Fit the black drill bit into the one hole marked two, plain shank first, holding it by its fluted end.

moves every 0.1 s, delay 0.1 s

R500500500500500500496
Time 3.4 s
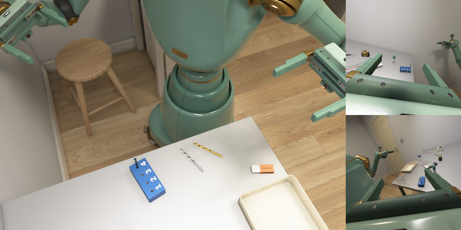C558 R428624380584506446446513417110e410665459 L556621338410512459459502591110e624662412

R502501498501501501500
R505504495503502502496
R511508491506505504500
R516513485509508507496
R520516481511509509500 L501499501
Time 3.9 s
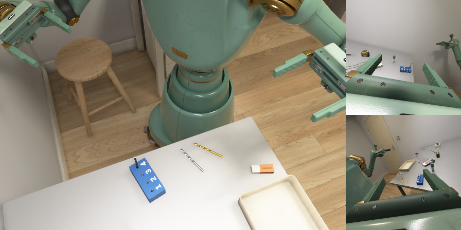C558 R432627376580515442440517422098e411665459 L556621338410512459459502591110e624662412

R521518480512510509495
R521519480512510509500e503500491
R521518480512511509496
R521518480513511510500 L500500500
R520518480513510510496
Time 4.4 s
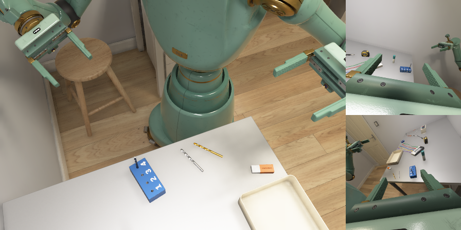C558 R444637365564542435424521439089e411664454 L556621338410512459459502591110e624662412

R520518480512510509500
R521518481512511509496
R521518482512511510500
R521517481513511510496
R520517482513510509500e496474472
